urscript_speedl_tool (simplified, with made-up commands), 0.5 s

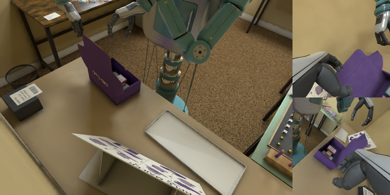R -300 577 898, 0 100 0, 63 0 -77, 26, tips 15 26 125, 21 67 126, 4 68 125. L -75 464 734, -27 95 -15, 82 31 48, 59, tips 15 -10 124, 21 -84 126, 4 -83 125. Base. Camera 790, 6 76 65, 100 -8 0

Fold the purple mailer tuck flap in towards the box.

right: speedl(in_tool([0.000, 0.000, 0.000, 0.00, 0.00, 0.00]), a=5)
right: rq_move(186)
right: set_thumb([0.000, 0.000, 0.000])
right: set_index([0.000, 0.000, 0.000])
right: set_middle([0.000, 0.000, 0.000])
left: speedl(in_tool([-0.012, -0.065, 0.019, 0.03, -0.05, -0.15]), a=5)
left: rq_move(146)
left: set_thumb([0.001, -0.021, 0.000])
left: set_index([0.000, 0.021, 0.000])
left: set_middle([0.000, 0.023, 0.000])
set_base([0.000, 0.000, 0.000])
